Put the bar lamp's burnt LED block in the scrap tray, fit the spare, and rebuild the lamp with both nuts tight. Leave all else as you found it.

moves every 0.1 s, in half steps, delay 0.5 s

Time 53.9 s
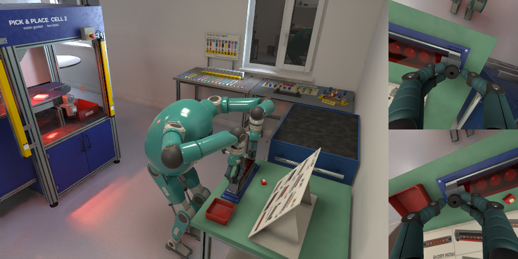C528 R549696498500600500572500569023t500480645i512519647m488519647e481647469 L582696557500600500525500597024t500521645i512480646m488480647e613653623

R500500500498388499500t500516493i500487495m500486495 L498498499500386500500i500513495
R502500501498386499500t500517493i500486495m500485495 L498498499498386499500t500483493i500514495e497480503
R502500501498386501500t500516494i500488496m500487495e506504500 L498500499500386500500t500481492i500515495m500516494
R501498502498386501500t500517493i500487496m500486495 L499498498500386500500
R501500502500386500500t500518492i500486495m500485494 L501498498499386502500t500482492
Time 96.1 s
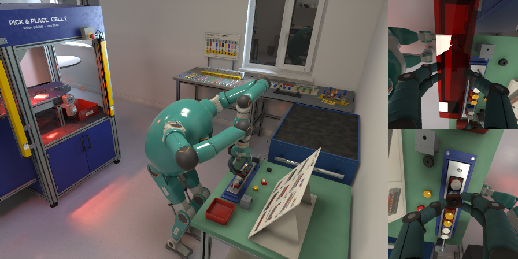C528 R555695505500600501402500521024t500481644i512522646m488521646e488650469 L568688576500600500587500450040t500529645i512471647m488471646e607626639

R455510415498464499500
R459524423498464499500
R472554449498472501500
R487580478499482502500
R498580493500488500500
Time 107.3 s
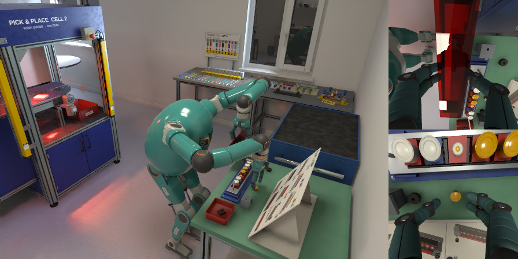C528 R579713508500600500550500587041t500471645i512529646m488529646e512658475 L568688576500600500587500450040t500529645i512472646m488472646e607626639

Rt500499500i500496500m500501500
R500500500t500498501m500501501
Rt500500501i500501500
Rt500505499i500499499m500497499
Rt500507498i500497499m500495499 Lt500479494i500517496m500516496
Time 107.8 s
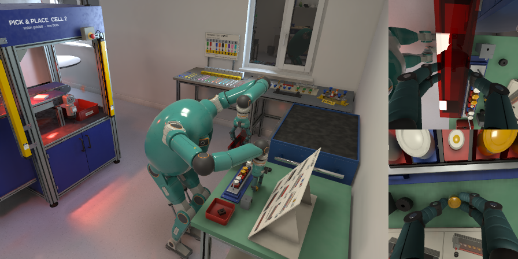C528 R579718508500600500550500587021t500481645i512519646m488519646e513660475 L568688576500600500587500450040t500529645i512472646m488472646e607626639

Rt500506498m500495499
Rt500506498i500495499m500495499
R500496500500498500500t500508497i500494498m500493498
R500478500500492500500
R500454500500486500500t500508497i500494498m500492498
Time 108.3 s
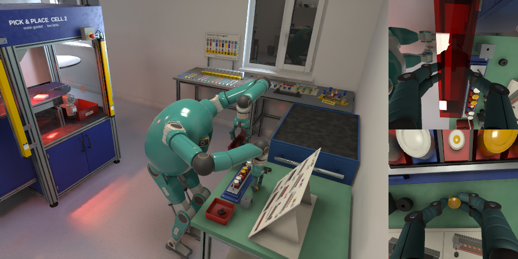C528 R579718508500600500550500587018t500483645i512517646m488519646e513660475 L568688576500600500587500450040t500529645i512472646m488472646e607626639

R495428503500472500500
R490416508500454500500t500509497i500493498
R475438516500430500500m500492497
R460470524498408499500e483482495
R455490529498398499500t500510497
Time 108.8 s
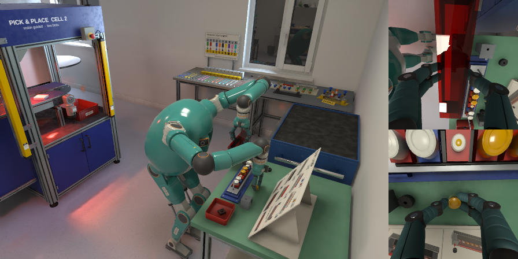C528 R579713508500600500545500589016t500483645i512516646m488518646e512658475 L568688576500600500587500450040t500529645i512472646m488472646e607626639

R454496533500398500500t500511496i500492497m500491497
R452502531499400502500t500512495
R457502528498404499500i500491497m500490497
R470506519500422500500
R485508510500444500500
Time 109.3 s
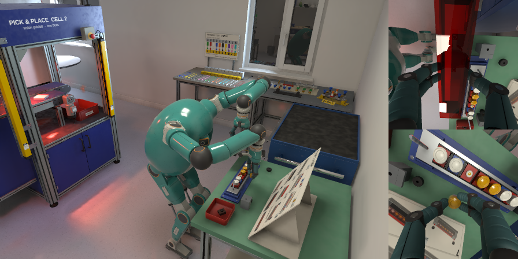C528 R572700513501600500477500597016t500483645i512515646m488517646e509652474 L568688576500600500587500450040t500529645i512472646m488472646e607625639

R495506505499470502500
R499502502
R502500501
hold
R500502500
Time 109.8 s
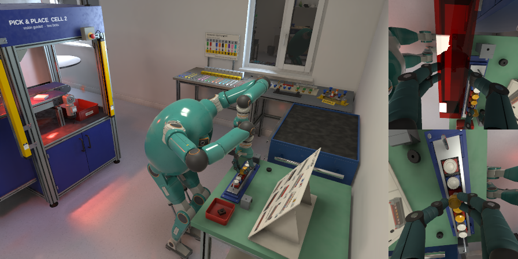C528 R563701519500600500416500553015t500484645i512515646m488517647e505654473 L567688576500600500587500450040t500529645i512472646m488472646e607625639

R499512498
R499520496
R499520496
R500516500
R500512500
R500514500
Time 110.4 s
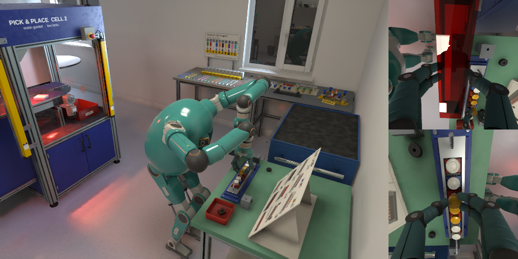C528 R563702519500600500413500550015t500484645i512515646m488517647e506655473 L568688576500600500587500450040t500529645i512472646m488472646e607625639

R500512500
hold
hold
R500510500
R500518500t500514495i500489496m500487495
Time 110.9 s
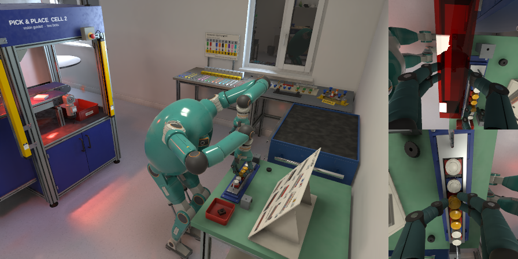C528 R563706519500600500413500550015t500484645i512515646m488517647e505657472 L567688576500600500587500450040t500529645i512472646m488472646e607625639

R500524500
R501528498
R501528498t500515494m500488497
R501524498
R501514498e500496500
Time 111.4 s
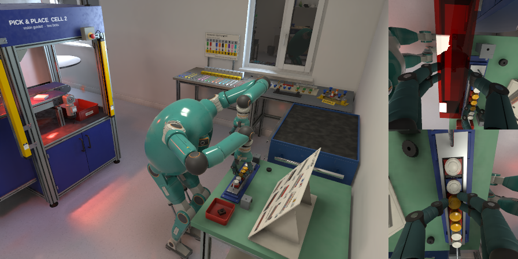C528 R563707519500600500413500550015t500484645i512515646m488517646e505657472 L567688576500600500587500450040t500529645i512472646m488472646e607625639

R501502498
R501500498500500500500
hold
hold
hold
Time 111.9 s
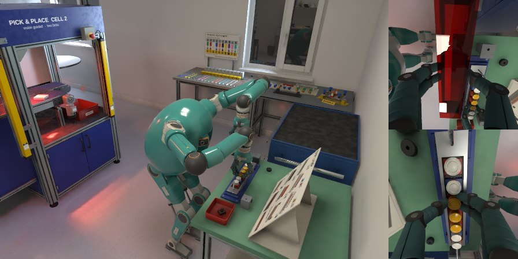C528 R563707519500600500413500550015t500484645i512514645m488517645e505657472 L567688576500600500587500450040t500529645i512472646m488472646e607626639

R500502500t500511496i500492498m500490497
Rt500504499i500497499m500497499
Rt500499500i500501500m500501500
R500498500t500498500i500502500m500502500
R498484499t500497500i500503500m500503500
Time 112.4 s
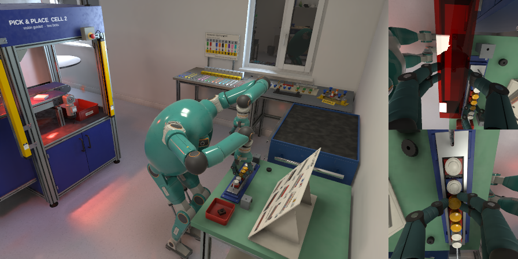C528 R563707519500600500413500550015t500484645i512515646m488517646e505656472 L568688576500600500587500450040t500529645i512472647m488472646e607626639

R498468499t500496500i500504500m500504500
R500460500t500488500i500513500m500512500
R500462500t500483500i500517501m500515500
R500478500
Ri500508500
R500500500
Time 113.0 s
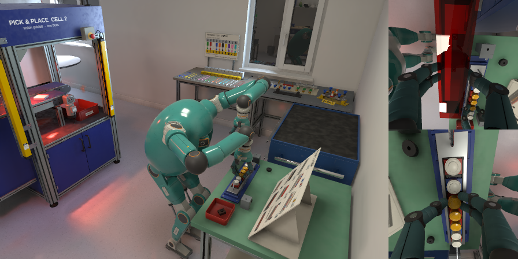C528 R563705519500600500413500550021t500481645i512518646m488520646e505655472 L568688576500600500587500450040t500529645i512472647m488472646e607626639

Ri500502500
R500498500 L501498498
R500484500 L500498484
R499468498 L499500466e494496469
R490454483 L498500448e490496454
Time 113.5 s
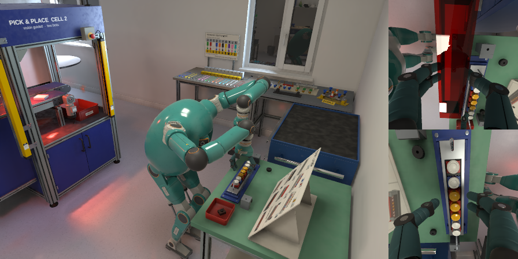C528 R563698519500600500413500550055t500463645i512535646m488536646e505653473 L568688576500600500587500450040t500529645i512472646m488472646e607626639

R480452466 L498498431e487500441
R467470446 L497500418e483504431
R459486429 L497500410e477504425
R453498421 L496500406t500478493i500517495
R453500421 L497498404
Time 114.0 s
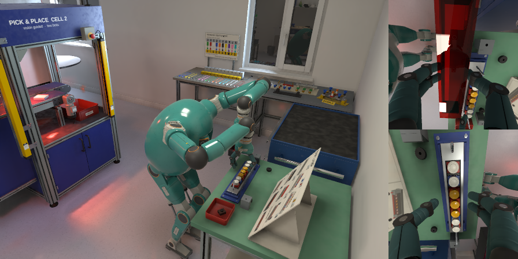C528 R562692517500600500413500550056t500463645i512536647m488536646e504650473 L567688569500600500587500451040t500529645i512472647m488472646e606625633

R459500431 L497500404
R466500441 L497506410
R473502455 L498522429
R482500468 L499538450
R492498485 L499542473
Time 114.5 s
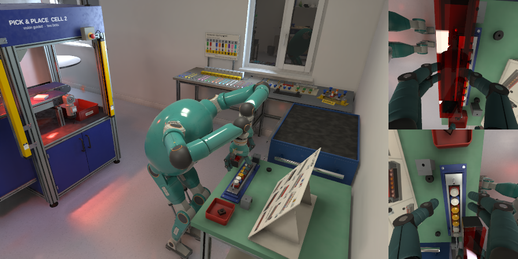C528 R551688499500600501413500550056t500463645i512536647m488536646e485648469 L567688545500600501587500450040t500529645i512472646m488472646e599628612

R497500495 L500536492
L500520500
hold
hold
L500506500
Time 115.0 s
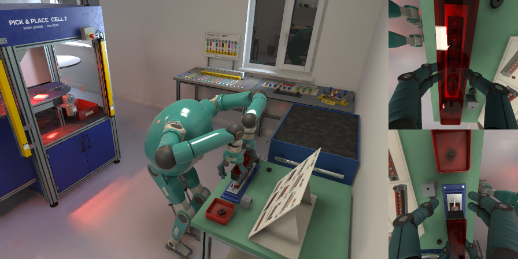C528 R545688488500600501413500550056t500463645i512536647m488536646e475648469 L566695528500600501587500450040t500529645i512472646m488472646e592634598

L498516499
L498520501
L498518501
L500516500
L500512500
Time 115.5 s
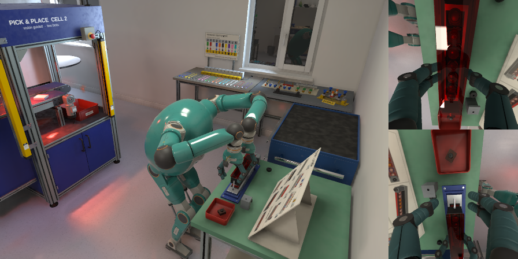C528 R544688488500600501413500550056t500463645i512536647m488536646e475648469 L566698528500600500587500450040t500529645i512472646m488472646e593636598

L500510500
L500508500
L500506500
hold
hold
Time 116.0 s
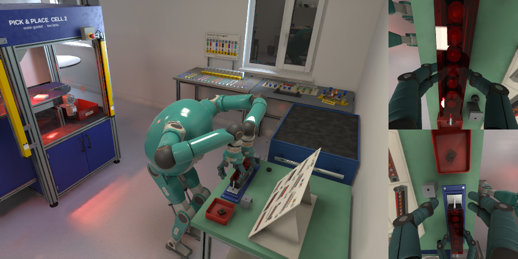C528 R545688488500600501413500550056t500463645i512536647m488536646e475648469 L566703528500600500587500451040t500529645i512472646m488472646e593638597

R515502490t500493500i500507500m500507500 Lt500489497i500509498m500508498
R535502478 Lt500499500i500501500m500501500
R555504465 Lt500501500i500499500m500499500
R567512458 L500502500t500502500i500497500m500497500
R560534462498500499500 Lt500503500i500496500m500496500
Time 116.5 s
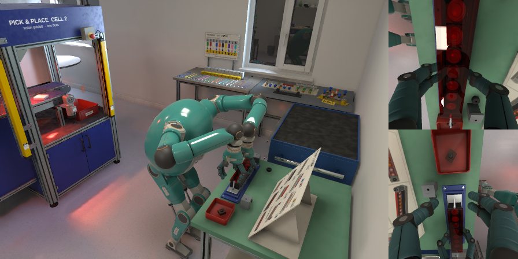C528 R545688488500600501413500550056t500463645i512536647m488536646e475648469 L566704528500600500587500451040t500529645i512472646m488472646e593638597

R545552471e533518501 L500496500t500508500i500492500m500492500
R525554484e513516499 L499478502t500512500i500489500m500489500
R508544494e499512498 L503456505t500509500
R500526500 L517444523
L531444548
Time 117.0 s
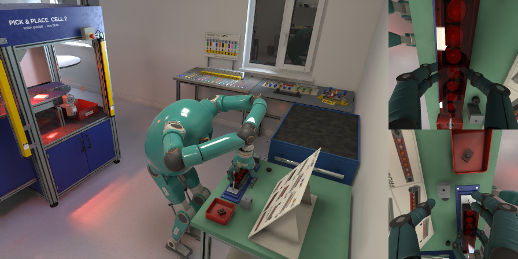C528 R558691480500600501413499550069t500456645i512542647m488542646e487652468 L566705528500600500587500451047t500532646i512469646m488469646e593639597

L543464570
L552488583
L555500587
L557500588502498501500e539494593
L555500587e531496591
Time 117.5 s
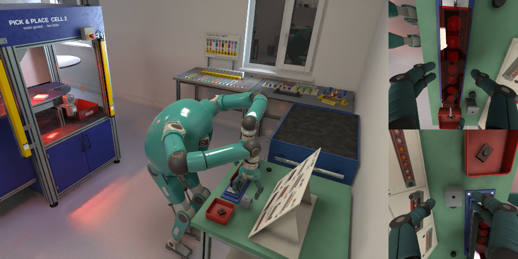C528 R561701477500600500413500550069t500456645i512542647m488542646e488655468 L569694533500600500587500450068t500543646i512458646m488458646e596633603

L555502587e527502592
L552508584e523508591
L546518575e518514579
L531532548e512518547
L513540520e508518517
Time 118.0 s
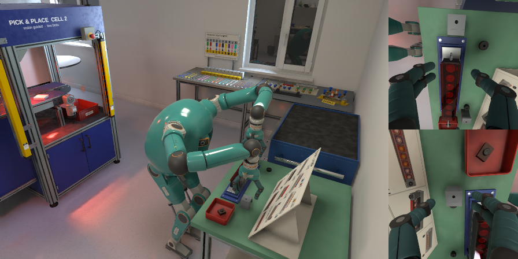C528 R561701477500600500413500550069t500456645i512542647m488542646e488655468 L584692556500600499587500451068t500543646i512458646m488458646e607631627

L503528503
L500510500
hold
hold
R500520500500502500500t500504500i500496500m500496500 L500518500t500496500i500504500m500504500
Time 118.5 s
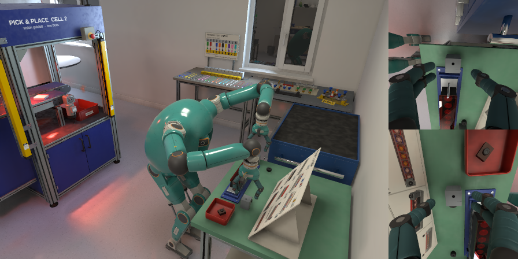C528 R561701478500600500413500550069t500456645i512542647m488542646e488655468 L594698572500600500587500451068t500543646i512458646m488458646e611635644

R502538501500504500500t500512500i500488500m500488500 L500536500t500488500i500512500m500512500
R502542501t500512500i500488500m500488500 L500542500t500488500i500512500m500512500
R502532501t500512500i500488500m500488500 L500532500t500488500i500512500m500512500
R500520500t500504500i500497500m500497500 L499520502t500499500i500501500m500501500
Rt500505499i500496499m500496499 L498508501t500494498i500504499m500504499
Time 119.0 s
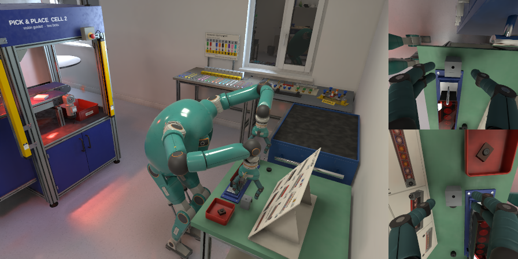C528 R561702478500600500414500550068t500457645i512542647m488542646e488655468 L594701572500600500587500451067t500543646i512459646m488459646e612636644

Rt500503500i500496500m500497500 Lt500496500i500503500m500503500
R500500500t500505500i500495500m500496500 L501500498t500495500i500505500m500504500
Rt500499500i500501500m500496500 Lt500501501i500499501m500500501
Rt500505499i500496499 Lt500495498i500504499m500503499
Rt500512497i500491498m500493498 Lt500488496i500509498m500508498
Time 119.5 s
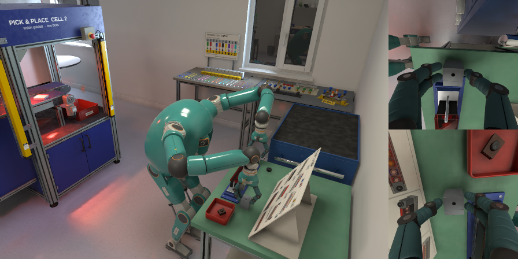C528 R561709478500600500414500551041t500471645i512529647m488529646e488658468 L594708572500600500587500451042t500530645i512471646m488471646e613639643

Rt500517495i500488497m500489497 Lt500484495i500513497m500512497
hold
Rt500517495i500487497m500487497 Lt500485495i500513496m500513497
R500496500 L500496500
R500478500 L500478500
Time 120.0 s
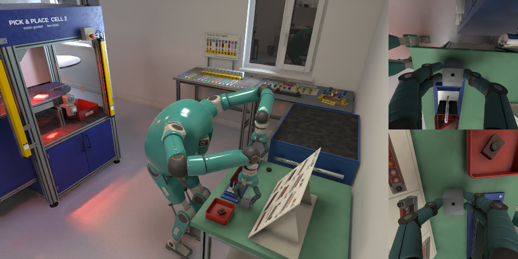C528 R561709478500600500414500551036t500473645i512526646m488526646e488658468 L594708572500600500587500451036t500526645i512473646m488473646e613639643

R500452500 L500456500
R500422500 L500430500
R497404503 L499412498e484456506
R485408523 L491406487
R473426545500498500500 L481418472
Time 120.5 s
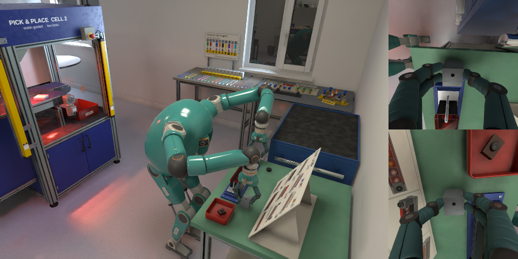C528 R561708478500600500414500551035t500475645i512526647m488526646e488657468 L594706572500600500587500451035t500525645i512474646m488474646e613639643

R459460566 L464452449
R452488578 L454484434
R459506568501498502500 L458502439500502500500
R472512548e485492500 L472510459
R487508525 L487508480
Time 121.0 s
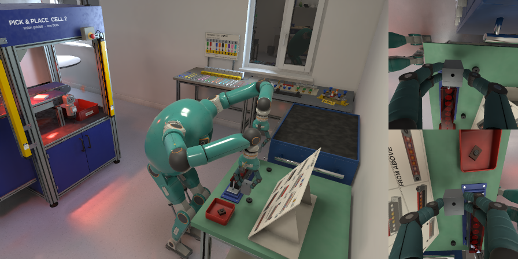C528 R559686483500600500414500551035t500475645i512526647m488526647e488650469 L592685569500600500587500451034t500525645i512474646m488474646e609629642

hold
R500500500
hold
hold
hold
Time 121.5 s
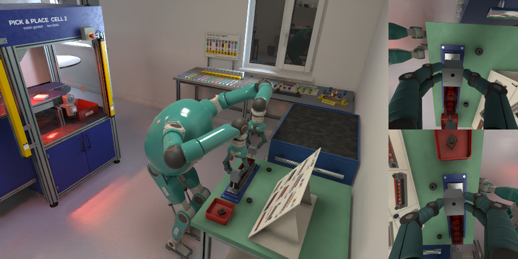C528 R550686497500600500413500550035t500475645i512526647m488526647e484647469 L583684556500600501587500450034t500525645i512474646m488474646e606628627

R498504501501500498500 L499506504498502501500
R496506501503500497500 L498510508
R498508501503500497500 L498510506
R500510500 L499508502
R500512500 L500510500
R500510500 L500510500
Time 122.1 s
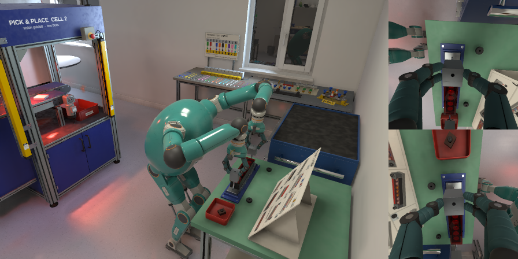C528 R550686497500600500413500550035t500475645i512526647m488526647e483647469 L583684556500600500587500450034t500525645i512474646m488474646e606628628

R500506500 L500508500
hold
hold
hold
R500504500 L500504500
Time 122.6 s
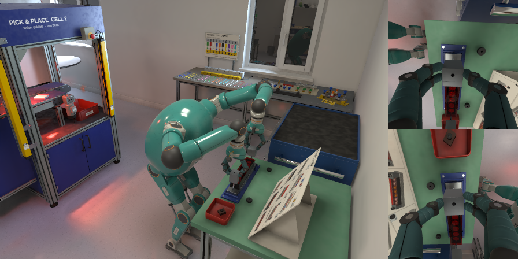C528 R549688498502600502413501550035t500475645i512526647m488526647e482648469 L583687557499600499586500450034t500525645i512474646m488474646e607629629

R499510498 L499510502498500499500
R499514498 L499514502
R500514500 L500514500
hold
R500502500 L500502500
hold
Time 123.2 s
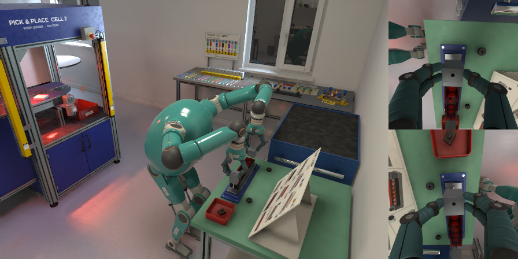C528 R549690497502600502413501550035t500475645i512526647m488526647e481649469 L582689557499600499586500450034t500525645i512474646m488474646e607630629

hold
R500510500 L500512500
R500524500 L500524500e502506499
R500532500 L500530500e502506499
R500532500 L500530500
R500526500 L500528500
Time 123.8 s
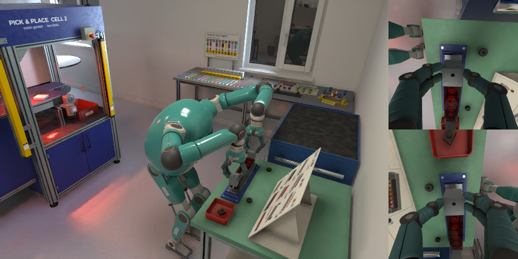C528 R549692497502600502413501550035t500475645i512526647m488526647e481649468 L583691557500600498586500450034t500525645i512474646m488474646e607631629

R500520500 L498522499
R500516500 L498516499
R500512500 L500510500
L499506502
hold
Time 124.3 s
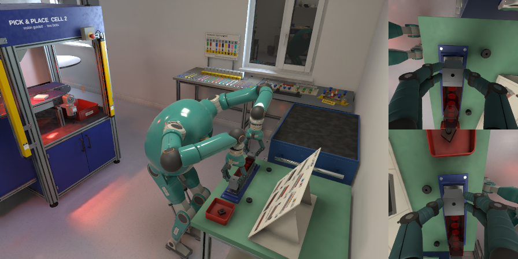C528 R549699497502600502413501550035t500475645i512526647m488526647e480651468 L583697557500600498586499450034t500525645i512474646m488474646e608633628

hold
Rt500512496i500490497m500490497 L500502500t500488497i500509498m500509498
Rt500504499i500497499m500496499 L500500500t500496499i500503499m500503499
R500502500t500499500i500501500m500501500 Lt500501500i500499500m500499500
R500498500500498500500t500498500i500502500m500502500 L500498500t500502500i500498500m500498500
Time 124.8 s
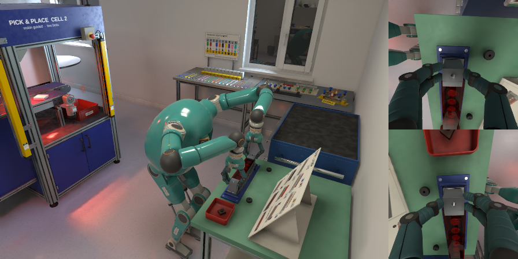C528 R549701497502600501413501550035t500475645i512526647m488526646e480652468 L583700557500600498587499450034t500526645i512474646m488474646e609634628

R500484500500490500500t500497500i500503500m500504500 L500480500500492500500t500503500i500497500m500497500
R500470500498476499500t500496500i500504500m500504500 L507464498500480500500t500504500i500496500m500496500
R509470496498444499500t500493500i500507500m500506500 L537468487502454501500t500507500i500494500m500494500
R522478489498416499500i500505500 L571484476502432501500m500495500
R534490482498400499500t500496500 L594496467502420501500
R541498478496394499500e534506503 L594506465500420500500
